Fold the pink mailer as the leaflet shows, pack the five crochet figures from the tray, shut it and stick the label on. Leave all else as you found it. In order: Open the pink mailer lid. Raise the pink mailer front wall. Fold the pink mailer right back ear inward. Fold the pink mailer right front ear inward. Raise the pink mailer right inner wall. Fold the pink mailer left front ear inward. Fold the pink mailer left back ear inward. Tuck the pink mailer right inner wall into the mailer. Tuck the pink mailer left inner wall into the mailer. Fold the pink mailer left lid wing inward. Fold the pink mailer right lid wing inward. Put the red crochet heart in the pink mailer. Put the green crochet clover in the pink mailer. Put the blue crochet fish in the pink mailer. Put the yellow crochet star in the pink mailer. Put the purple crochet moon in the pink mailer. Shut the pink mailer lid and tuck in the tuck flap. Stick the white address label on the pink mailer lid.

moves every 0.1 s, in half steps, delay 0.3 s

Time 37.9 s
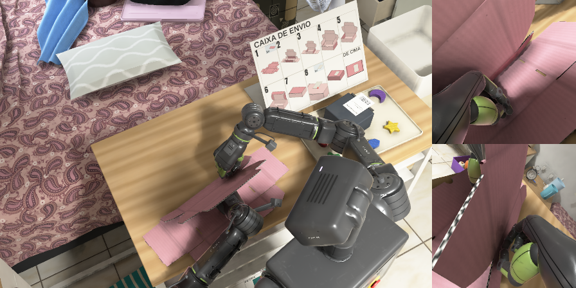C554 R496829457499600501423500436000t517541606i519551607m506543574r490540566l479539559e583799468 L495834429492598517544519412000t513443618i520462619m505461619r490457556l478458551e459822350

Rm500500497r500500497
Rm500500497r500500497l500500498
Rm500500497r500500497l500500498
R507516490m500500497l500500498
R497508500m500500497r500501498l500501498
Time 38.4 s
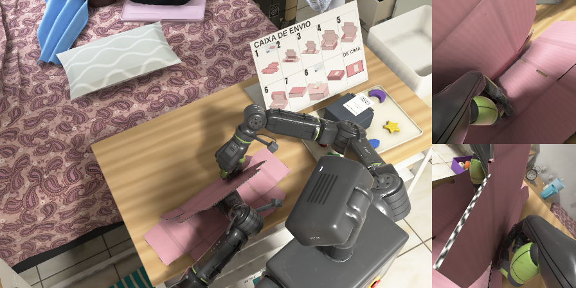C554 R496829456499600501423499436000t517541605i519551606m507543569r490540561l479539555e584800468 L495834429492598517544519412000t513443618i520462619m505461619r490457556l478458551e459823350

R489498511m500500497r500501498
R480492523m500501498l500501499
R474488530t502514491m500501498r499501499l500501499
R471488531t502515491i503487491m500501499l500501499
R471492531r500501499l500501499
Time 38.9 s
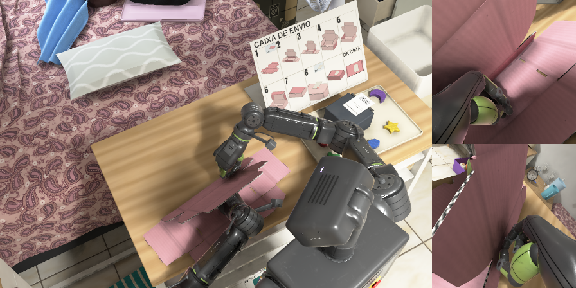C554 R495828458500600500424500435000t517541606i519550607m507544564r490541557l479540552e582799468 L495834428492598517544519412000t513443618i520462619m505461619r490457556l478458551e459823350

R474498528r500502499
R478502526
R479506524
R480506523
R481502518
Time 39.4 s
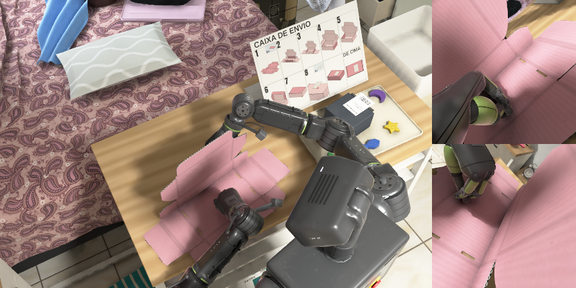C554 R488826465500600500424500435000t517541606i519550607m507545563r490543556l478542551e574796468 L495834429492598517544518412000t513443618i520462619m505461619r490457556l478458551e459822350

R484500518
R484498518
R483496519
R480496520
R481496521
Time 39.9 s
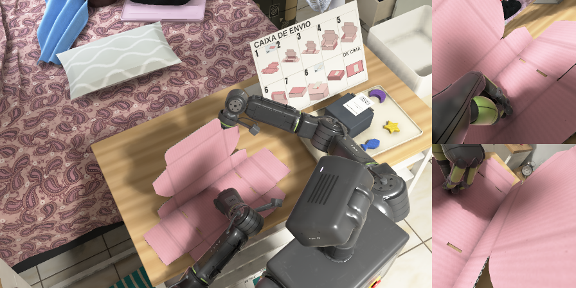C554 R484827471500600500424500435000t517541606i519550607m507545563r490543556l478542551e569794467 L495834429493598517544518412000t513443618i520462619m505461619r490457556l478458551e459822350

R487498513
hold
hold
hold
hold
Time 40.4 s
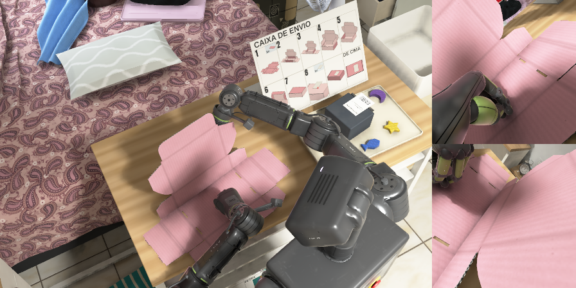C554 R480826475500600500424500435000t517541606i519550607m507545563r490543556l478542551e563791467 L495834429493598517544518412000t513443618i520462619m505461619r490457556l478458551e459822350

hold
R498502503
R496502505
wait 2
R530496533500510500500 L487504500496510502500
R563490566500520500500 L484486501494522501500
R583488576499528502500e582498525 L483480502494530501500
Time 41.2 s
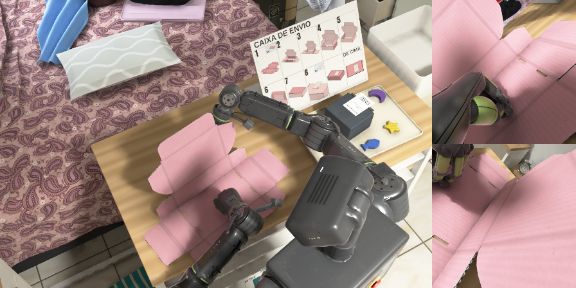C554 R480827475500600500424500435000t517541606i519550607m507545563r490543556l478542551e563791466 L495834429493598517544518412000t513443618i520462619m505461619r490457556l478458551e459822350

R588486566499532502500e590496521 L487476500494534501500i498506497
R594484552500534500500 L487480497494536501500
R593482536500536500500 L486484499496536499500
R588476504500538500500 L486486499496536499500
R582470469500538500500 L486486499496536499500e467466484
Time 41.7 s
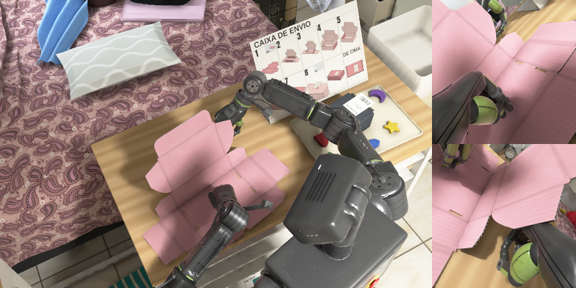C554 R498824491499600500411500454000t517541606i519550607m507545563r490543556l478542551e579791471 L491831429495599512522513403000t513443617i521456623m505461619r490457556l478458551e453817348

R574466441500536500500 L484486501496536499500e470464487
R562466429498534499500 L484486501496536499500
R538478451498520499500 L486488499496536499500
R513492480498506499500 L484488501496536499500
R498498496 L485488503494536498500
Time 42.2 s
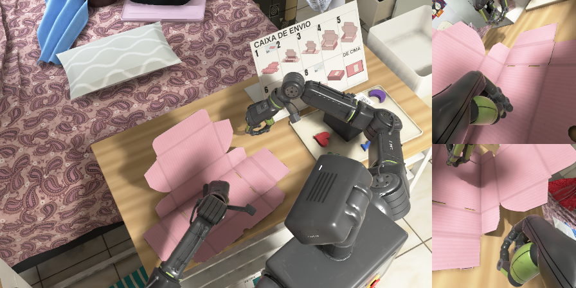C554 R520817486499600501401499486000t517541606i519550607m507545563r490543556l478542551e609791470 L488828429499600508489508401000t513443617i521456623m505461619r490457556l478458551e444808343

L486488502496534499500
L493490500497520500500
hold
L501498496500502500500
hold
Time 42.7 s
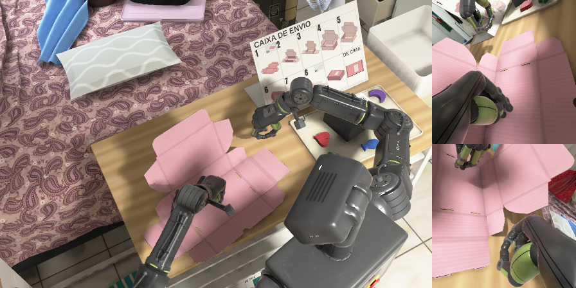C554 R523816482500600500400500492000t517541606i519550607m507545563r490543556l478542551e616789469 L484825430501600504460504409000t513443617i521456623m505461619r490457556l478458551e440801343

hold
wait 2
R500496497
R501494496 L501498496
hold
hold
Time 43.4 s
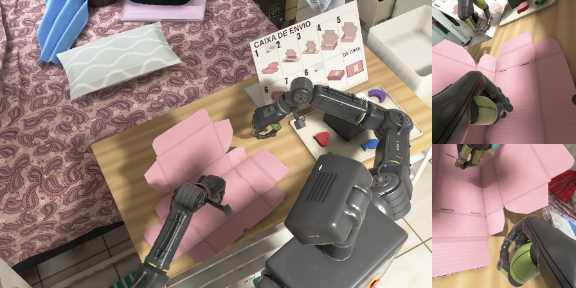C554 R523816482500600500400500492000t517541606i519550607m507545563r490543556l478542551e616789469 L484825430501600503457503410000t513442617i521456623m505461619r490457556l478458551e440801343

R501498498
hold
B496501499
L500498497 B485503497
B470506494
B460508491
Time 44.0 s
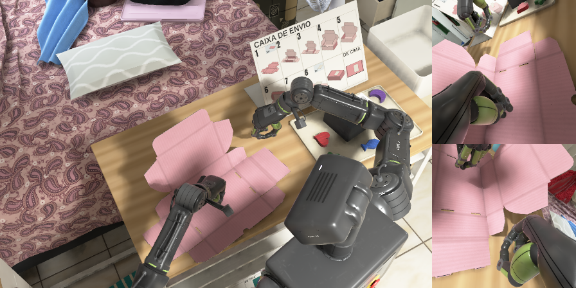C554 R523815482500600500400500492000t517541606i519550607m507545563r490543556l478542551e616788469 L484825430501600503457503410000t513442617i521456623m505461619r490457556l478458551e440801343

B458508491
L500498497 B465506493
B480504496
hold
hold
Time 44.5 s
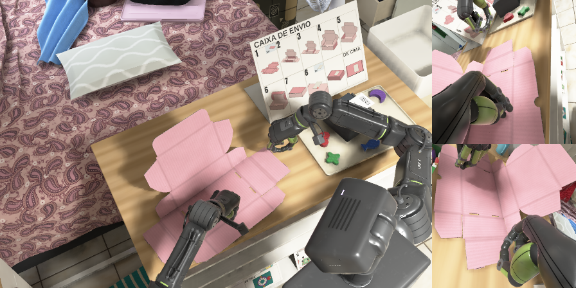C554 R536814466500600501400500494000t517541606i519550607m507545563r490543556l478542551e627788453 L496824414501600504454504411000t513442617i521456623m505461619r490457556l478458551e447801332

hold
hold
hold
hold
hold
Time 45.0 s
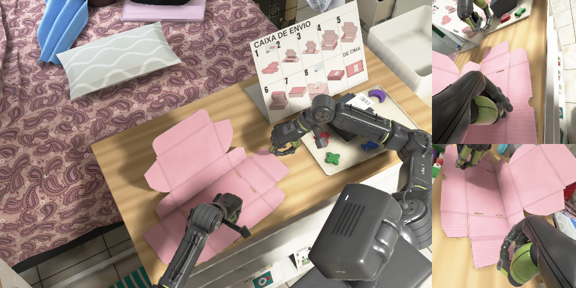C554 R537816465500600500400500495000t517541606i519550607m507545563r490543556l478542551e629789449 L496825414502600503454503411000t513442617i521456623m505461619r490457556l478458551e449801329

hold
hold
R498500496500502500500 L498498503500502500500
R487510487500514500500t502511493i502491493m500500501r500500501l500500501 L481498528500514500500
R475524480501528498500t500497498i499505498m500500504r500498504l500500503 L462500556500526500500
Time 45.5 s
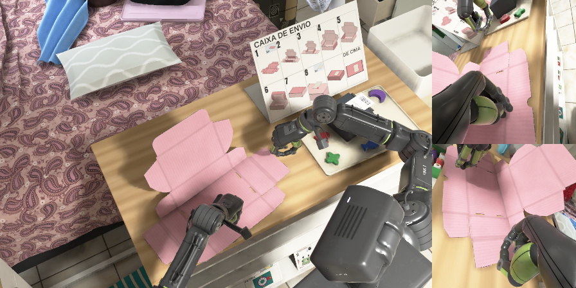C554 R537815464500600500400500495000t517541606i519550607m507545563r490543556l478542551e629788449 L496825414501600503454503411000t513442617i521456623m505461619r490457556l478458551e449801328

R466530476501534498500t498484501i497520501m500499509r500498508l501498507 L451502571501532498500
R465530473500536500500t498480501i497524501m499499509r500498508l501498505 L448502574503534500500
R467526467502536501500t499482501l500499503 L449502572503534500500
R469520461503534502500t500490501m500500503r500499503l500500502 L456502567502530501500
R469514451503534502500t501496500m500500502 L472500539502518501500
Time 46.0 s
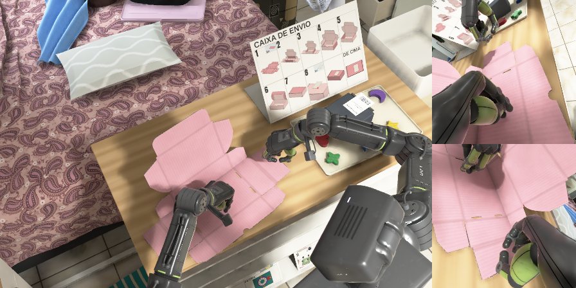C554 R532821461501600500401501515006t516532606i518562607m507544569r490541562l478540555e627791448 L488826426502600502438503422000t513442617i521456623m505461619r490457556l478458551e451798336

R470510444502534504500r500500501 L489498511
R470506434504534505500l500500501
R471502427505534506500
R475506420505534506500 L500498497500500500500
R483512414505534504500
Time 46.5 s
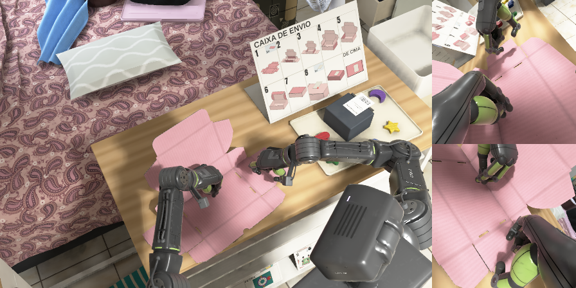C554 R524825451498600501410498543025t516519607i516575608m506544574r490540566l478540558e619798448 L481826438503600502425504434000t513442617i521456623m505461619r490457556l478458551e456794350

R491520407505532504500l501499501
R500522409505528504500
R502514441503518502500
R501504478
hold
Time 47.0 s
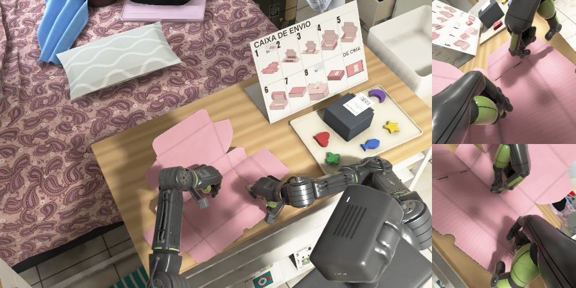C554 R519829429494600506428491569026t517519606i516575608m506544574r490540566l478539559e602811442 L480826437503600502425504434000t513442617i521456623m505461619r490457556l478458551e456794350

hold
hold
hold
L501528498
L501554496
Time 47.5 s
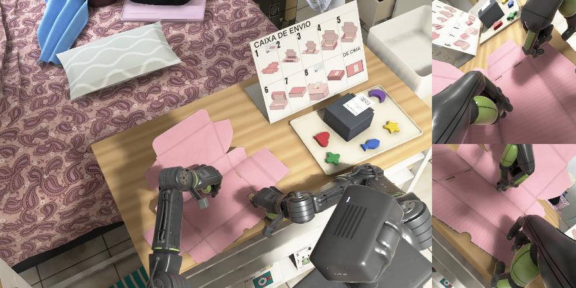C554 R519831422493599508434490574026t517519606i516575608m506544574r490540566l479539560e597815439 L480826437503600502425504434000t513442617i521456623m505461619r490457556l478458551e456794350

L501550496
L500526497
L500518500
L498526499
L497526498
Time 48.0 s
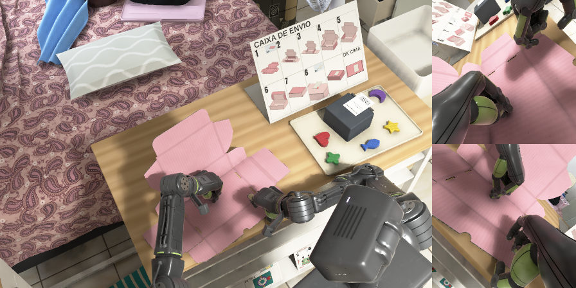C554 R519831422493599508434490574026t517519606i516575608m506544574r490540566l479539560e597815439 L481834437503600502425504434000t513442617i521457622m505461619r490457556l478458551e457798349

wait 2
L495530496
L495534496
hold
L494534495
hold
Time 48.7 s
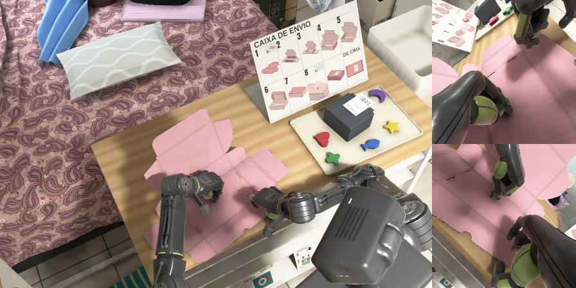C554 R519831422493599508434490574026t517519606i516575608m506544574r490540566l479539560e597815439 L481835437504600503425505434000t513443617i520459621m505461619r490457556l478458551e458798349

hold
R494512508498500499500
R489526514497500498500
R490530513
R494526508
R493516510
R490508513502500501500
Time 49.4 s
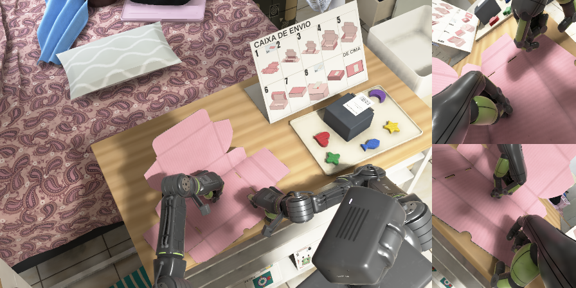C554 R518833423494600507433491574026t517519606i516575608m506544574r490540566l479539560e598815439 L481835438503600503425505434000t513443617i520460621m505461619r490457556l478458551e458798349

R486502515e498492506
R486500515502500501500
hold
R493500510
Rt499502499
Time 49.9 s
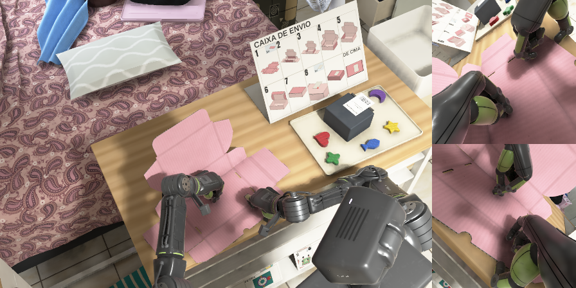C554 R516837426493600507433490574026t517518606i516575608m506544574r490540566l479539560e599816438 L481835438503600503425505434000t513443617i520460621m505461619r490457556l478458551e458798349

Rt499503499
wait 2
R494492508513500510500t499504498
R493482510524500518500t499505498
R494476508527500524500
R494476505524500524500
R492474507520502520500
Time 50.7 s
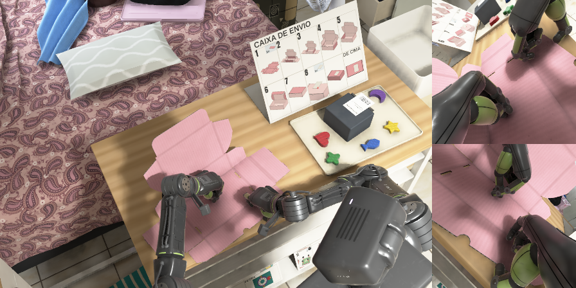C554 R516836426491599510433486573028t516516607i516575608m506544574r490540566l479539560e600815439 L481835438503600504425505434000t513443617i520460620m505461619r490457556l478458551e458798350

R491474508518502516500t501505497
R489474511513500510500
R487472513508500506500t501505497
R486472515t502505497e489486511
R483476515499502502500t501504498
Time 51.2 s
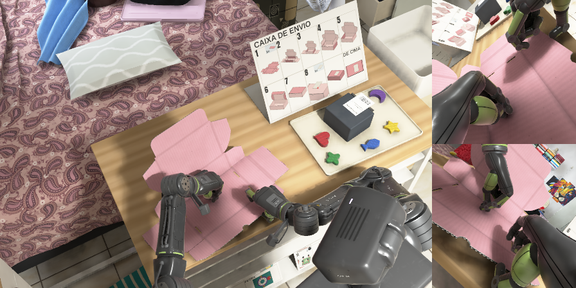C554 R515830428473592530438460568027t515517607i516575608m506544574r490540566l479539560e604817438 L481835438503600504425505434000t513443617i520460620m505461619r490457556l478458551e458798350

R476484524492502494500
R468492536486500489500t501501500
R461494544487500490500t502500500
R465492542t501499501
R478492526
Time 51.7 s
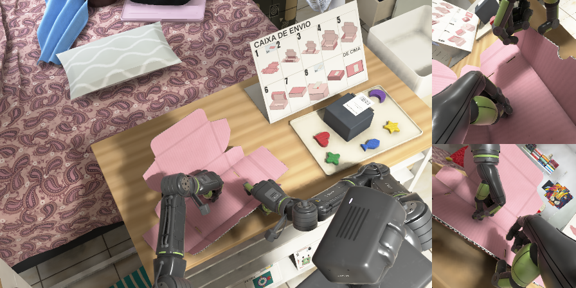C554 R513824430473591530439459568023t516522605i516575608m506544574r490540566l479539560e601814440 L481835438503600504425505434000t513443617i520460620m505461619r490457556l478458551e458798350

R490496510t499499501
hold
Rt499499500
Rt498500500
R494500508t498500500
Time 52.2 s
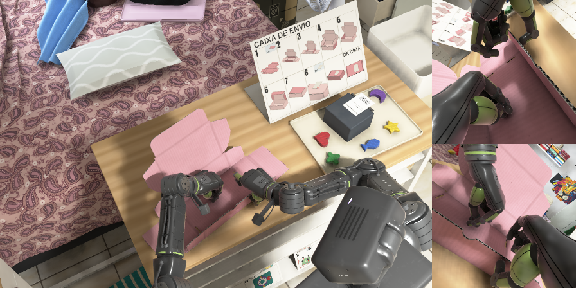C554 R507823437477594525437466570024t518520606i516575608m506544574r490540566l479539560e597811442 L481835438503600504425505434000t513443617i520460620m505461619r490457556l478458551e458798350

R480502523500498500500
R465504539500496500500e491484511
R461512544
R465518542t499501500
R472522534
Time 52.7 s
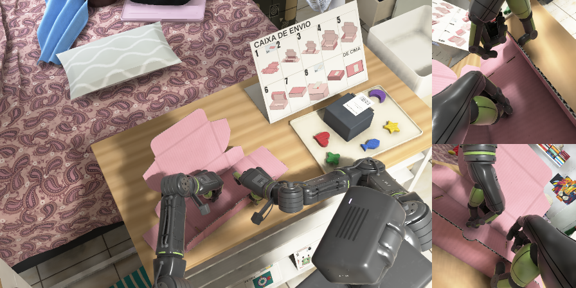C554 R505823439476594525437466569026t517518606i516575608m506544574r490540566l479539560e597811442 L481835438503600504425505434000t513443617i520460620m505461619r490457556l478458551e458798350

R479522527
R487516517
R492514514501500498500
R493514512t500502500
hold
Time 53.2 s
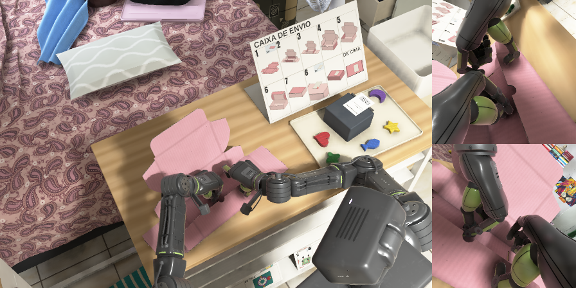C554 R498826446476594525435466568027t515518606i516575608m506544574r490540566l479539560e595809443 L481835438503600504425505434000t513443617i520460620m505461619r490457556l478458551e458798350

R493514512t501502500
hold
Rt501503500
R493520512
R493524512t502503500
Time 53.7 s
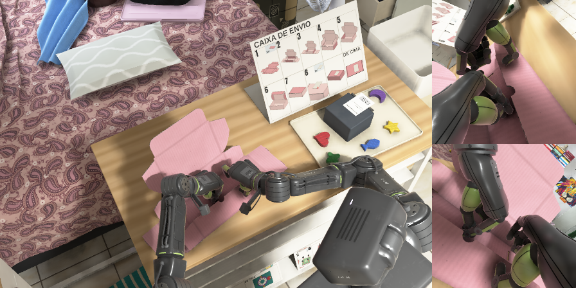C554 R498827447477594524435466568027t515518606i516575608m506544574r490540566l479539560e594809443 L481835438503600504425505434000t513443617i520460620m505461619r490457556l478458551e458798350

R493526512
R493526512
hold
Rt503502500
hold
